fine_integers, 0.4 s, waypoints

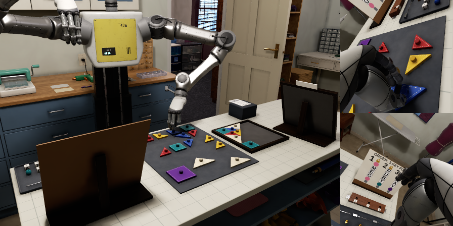R 531 -239 1318, 0 0 -100, 100 0 0, 104, tips 9 -10 133, 25 112 135, 7 113 135, -11 113 131. L 431 195 869, 1 0 -100, -77 64 0, 24, tips 15 -31 134, 25 -71 135, 7 -71 135, -11 -44 71. Base. Camera 1603 -327 1423, -86 37 -35, 39 92 0
53133,-23914,131797,-22197,-22205,23,10370,876,-996,13308,2489,11224,13492,652,11268,13535,-1138,11307,13135,43112,19452,86869,-13289,28397,0,2407,1526,-3051,13419,2535,-7066,13493,704,-7091,13497,-1055,-4352,7122,0,0,0

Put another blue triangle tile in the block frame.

53092,-23893,131812,-22202,-22211,6,10370,877,-993,13308,2491,11222,13493,654,11266,13535,-1140,11305,13136,42922,19304,86722,-13262,28456,-28,2456,1478,-3069,13415,2538,-7116,13498,706,-7144,13516,-1057,-4377,7076,0,-3,-1
